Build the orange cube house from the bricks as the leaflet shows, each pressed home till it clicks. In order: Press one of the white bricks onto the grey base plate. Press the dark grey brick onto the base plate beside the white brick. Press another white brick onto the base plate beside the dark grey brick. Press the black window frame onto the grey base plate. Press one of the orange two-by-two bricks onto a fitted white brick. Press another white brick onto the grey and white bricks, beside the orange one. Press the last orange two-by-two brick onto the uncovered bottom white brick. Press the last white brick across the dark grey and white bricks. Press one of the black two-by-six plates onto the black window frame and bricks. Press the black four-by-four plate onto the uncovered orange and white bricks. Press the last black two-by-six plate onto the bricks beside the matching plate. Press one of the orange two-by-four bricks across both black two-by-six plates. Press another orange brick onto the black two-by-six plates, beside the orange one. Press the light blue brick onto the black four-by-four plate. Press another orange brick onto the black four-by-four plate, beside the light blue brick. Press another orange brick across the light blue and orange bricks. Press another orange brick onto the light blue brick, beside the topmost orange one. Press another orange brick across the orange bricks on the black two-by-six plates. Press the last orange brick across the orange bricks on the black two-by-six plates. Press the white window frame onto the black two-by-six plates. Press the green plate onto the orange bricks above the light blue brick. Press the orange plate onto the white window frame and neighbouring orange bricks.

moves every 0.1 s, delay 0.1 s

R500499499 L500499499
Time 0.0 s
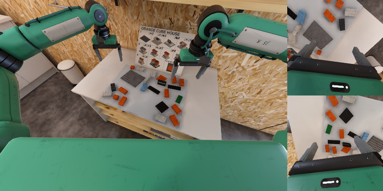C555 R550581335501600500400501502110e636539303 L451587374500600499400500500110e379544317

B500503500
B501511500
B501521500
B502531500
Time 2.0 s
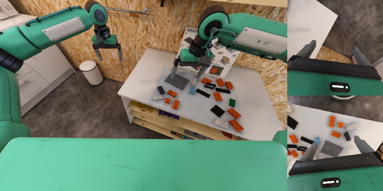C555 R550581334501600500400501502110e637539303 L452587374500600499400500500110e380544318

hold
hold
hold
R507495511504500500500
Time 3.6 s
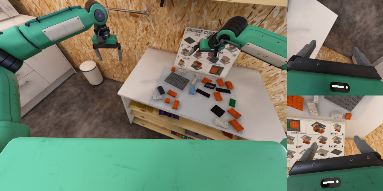C555 R590587393502578562400501502110e648551287 L451586374500600499400500500110e379544317

R515510521509500500500
R507505510505500500500
hold
hold
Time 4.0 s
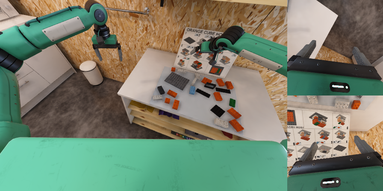C555 R594590399502573568400501502110e649552286 L451586374500600499400500500110e379544317

hold
R499499499
hold
R498498499
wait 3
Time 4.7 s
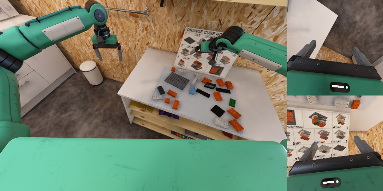C555 R594590399502573568400501502110e649552287 L451586374500600499400500500110e379544317

R496510503493503500488
R492523507485507501477
R488534511480509502500
R487541513477510502488
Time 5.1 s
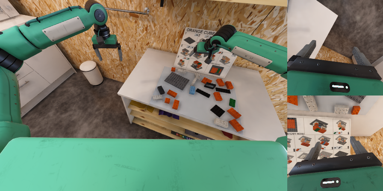C555 R591599402506585553401500510087e642553297 L451586374500600499400500500110e379544317

R486544512476510503500
R485544511477510505500
R486544511478511505500
R486542511479510505500
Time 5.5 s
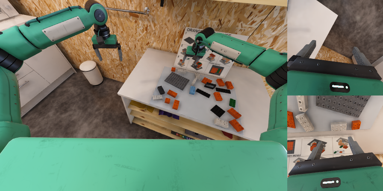C555 R585619407505598518403500526075e624558314 L451586374500600499400500500110e379544317

R489533508484507505500
R493522504490505503500
R497510501496503501500
hold
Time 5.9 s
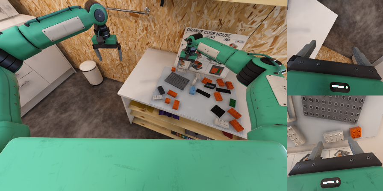C555 R581630410501600500406501534075e612564322 L451586374500600499400500500110e379544317

hold
hold
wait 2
R501499499
R502498499
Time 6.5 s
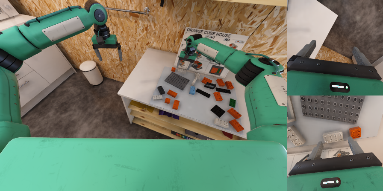C555 R581630410501600500406501534075e612564322 L451586374500600499400500500110e379544317

hold
hold
hold
R501503497500498500503
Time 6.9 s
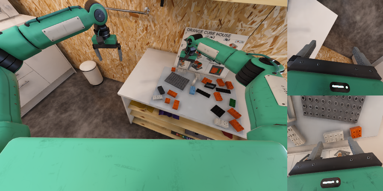C555 R582630410501600500406501534075e612564322 L451586374500600499400500500110e379544317

R501507495499497500500
R501514495
R500518498
R500514499
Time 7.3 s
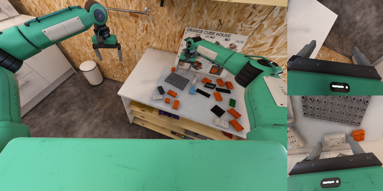C555 R582636409501600499405501531078e612566322 L451586374500600499400500500110e379544317

R500506499
hold
hold
R500499499500500500460
R500499499500500500460
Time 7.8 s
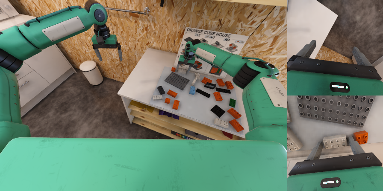C555 R582638409501600499405501531078e611567322 L451586374500600499400500500110e379544317

R499499499500500500460
R500499498500500500490
R500499498501500500490
R500499499501500500490
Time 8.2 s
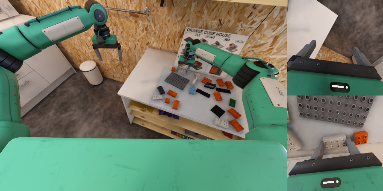C555 R582638409501600499405501531063e612567321 L451586374500600499400500500110e379544317

R500499499500500500500
hold
hold
hold
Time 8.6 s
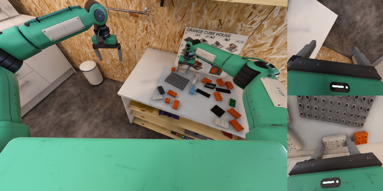C555 R582638409501600500405501531063e612567322 L451586374500600499400500500110e379544317

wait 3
R499499499
hold
hold
R500499498
hold
R500497499
R500486499
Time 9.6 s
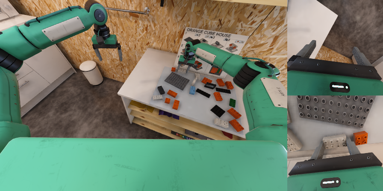C555 R582638409501600500405501531063e612567322 L451586374500600499400500500110e379544317

R499476498500502500500
R494479494500513500500
R488487490500526500500
R484492488500534500500
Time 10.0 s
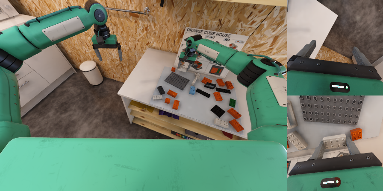C555 R579630407501600500413501550063e614564321 L451586374500600499400500500110e379544317

R483494487500538501500
R483496486500539501500
R482498486499539501500
R482501486499540500500
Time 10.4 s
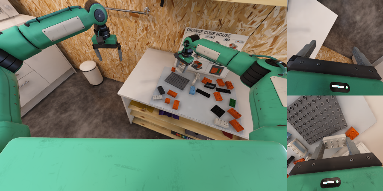C555 R572628401500600500456500590063e616564320 L451586374500600499400500500110e379544317

R483504486500540500500e498501502
R483504486500539500500
R483503486500539500500
R483506486500540500500
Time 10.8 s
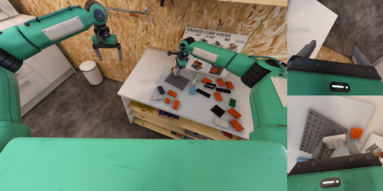C555 R564630396501600500515500599063e616564319 L451586374500600499400500500110e379544317

R483507487500538500500
R486506489500530501500
R491504492500521501500
R496502496500511500500
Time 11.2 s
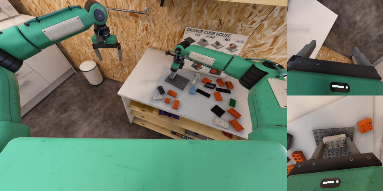C555 R558633391500600500558500581063e616566319 L451586374500600499400500500110e379544317

hold
R500499499
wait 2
R501502499
R501505499500500499500
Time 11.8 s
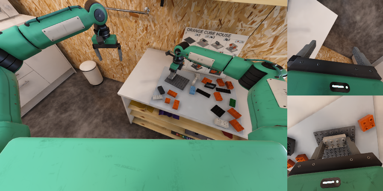C555 R558634391501600500560500580063e616567319 L451586374500600499400500500110e379544317

R501504498
R501501498
R501500499
R501500501
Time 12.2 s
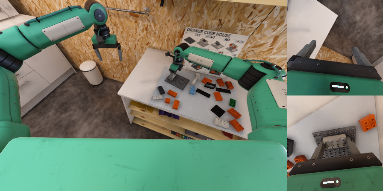C555 R558635391501600500560499580063e616567319 L451586374500600499400500500110e379544317

R499500501
R498500500
R498500498
R499500497
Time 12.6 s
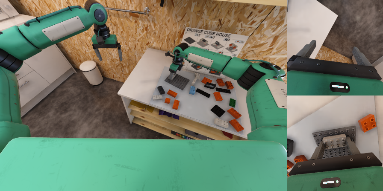C555 R558635391502600499560499580063e615567320 L451586374500600499400500500110e379544317

R500500497
R501500498
R501502499
R500505499
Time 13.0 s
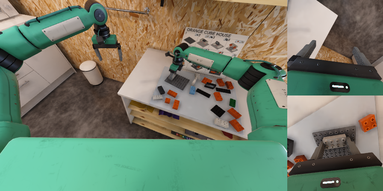C555 R558635391501600500560499580063e616567319 L451586374500600499400500500110e379544317

R500508499
R500512499
R501514498
R501515498
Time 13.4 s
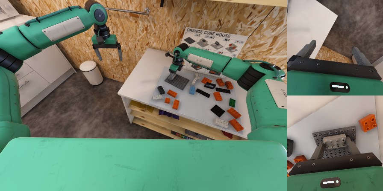C555 R558636392501600500560499580063e616568320 L451586375500600499400500500110e379544318

hold
hold
hold
R501507498
R500501499500500500513
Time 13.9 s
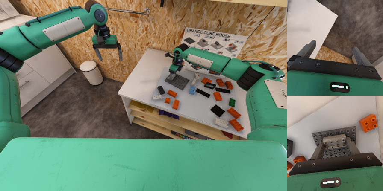C555 R558636392501600500560499580063e616568320 L451586375500600499400500500110e379544318

R500500499
hold
R500497498
hold
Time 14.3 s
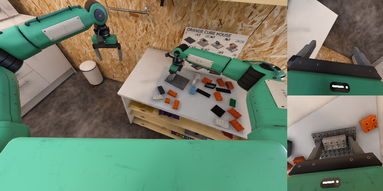C555 R558637391501600500560499580076e616568319 L451586374500600499400500500110e379544317

hold
hold
R500489499
R498479496500501500500
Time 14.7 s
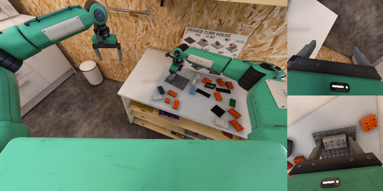C555 R558636391501600500560499580076e616567319 L451586374500600499400500500110e379544317

R488478484500508500500
R477483470500516500490
R470490460500521500500
R466496455500524500483
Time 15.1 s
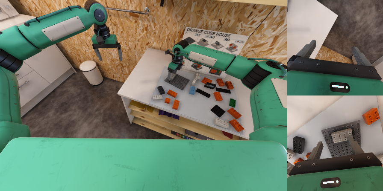C555 R551628382501600500573499569066e618565318 L451586374500600499400500500110e379544317

R464501453499525501500
R465504455499525501490
R472507464499519500500
R482508476500512500500e492505504
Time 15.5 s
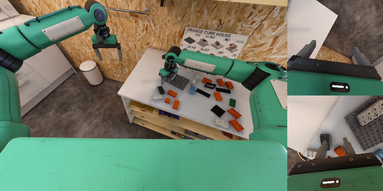C555 R536629363501600500592499538046e617568319 L451586374500600499400500500110e379544317

R492505488500507500500
R498501496
hold
hold
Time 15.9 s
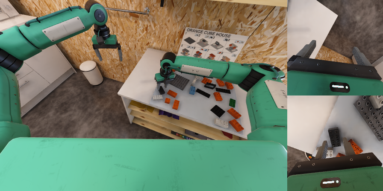C555 R533631358501600500595499530046e616569319 L451587374500600499400500500110e379544317

hold
hold
R500511499
R500522500
R500518500
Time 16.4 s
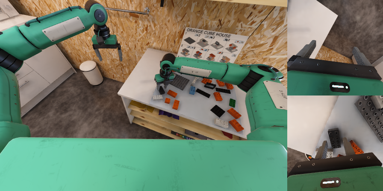C555 R533636358501600500595499530046e616571319 L451587374500600499400500500110e379544317

R500508499
hold
hold
R500499500500500500460
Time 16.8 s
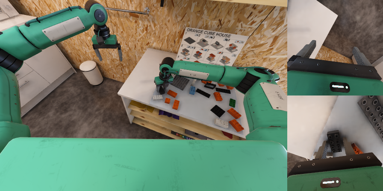C555 R533638358501600500595499530046e615572319 L451587374500600499400500500110e379544317

R500499500500500500460
R500499499500500500460
hold
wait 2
R500486499
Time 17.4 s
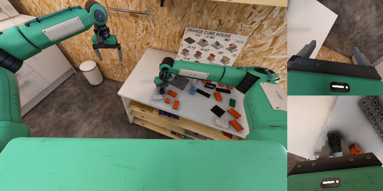C555 R533638358501600500595499530031e615572319 L451587374500600499400500500110e379544317

R502475501500499500500
R513475509500493500500
R526481518500488500500
R535489525500484500500
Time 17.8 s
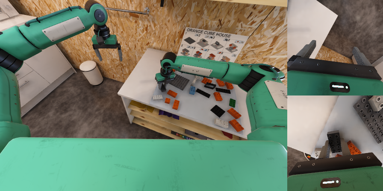C555 R537629362501600500593499537031e619567318 L451587374500600499400500500110e379544317

R539494529500482500500
R541497530501481500500
R541498530501481500500
R541500530500481500500
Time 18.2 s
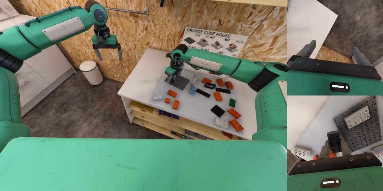C555 R554627374501600500579499561031e624565314 L451587374500600499400500500110e379544317

R539502529500481500500
R530506522501485499500
R519508514501490499500
R509505506
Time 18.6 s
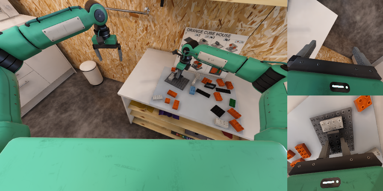C555 R569629386501600500562500578031e625565313 L451587374500600499400500500110e379544317

R502501501
hold
hold
R500506498
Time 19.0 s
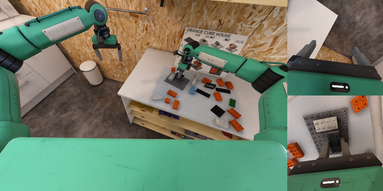C555 R570630387501600500560499580031e625565313 L451587374500600499400500500110e379544317

R500513499e496504503
R498513500
R497507501
R499503501
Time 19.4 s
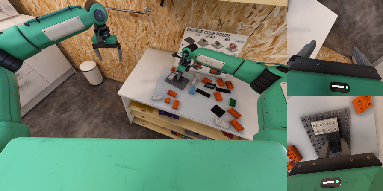C555 R569635387501600500560499580031e624566313 L451586374500600499400500500110e379544317

hold
R499499498
R498499497
R499500498
